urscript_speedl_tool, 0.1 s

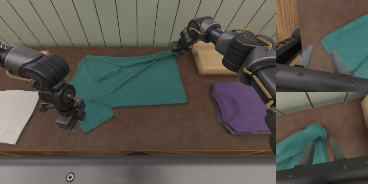R 251 566 669, -1 88 48, 100 -1 4, 39. L -248 537 178, -2 99 -14, 20 14 97, 45. Base. Head 0 57. Camera 615, 0 84 54, 100 0 0

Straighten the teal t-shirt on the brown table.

speedl(in_tool([0.010, 0.001, 0.074, -0.02, 0.09, 0.09]), a=5) # right
rq_move(166) # right
speedl(in_tool([0.000, 0.000, 0.000, 0.00, 0.00, 0.00]), a=5) # left
rq_move(151) # left
set_base([0.000, 0.000, 0.00])
set_head([0.00, 0.00])
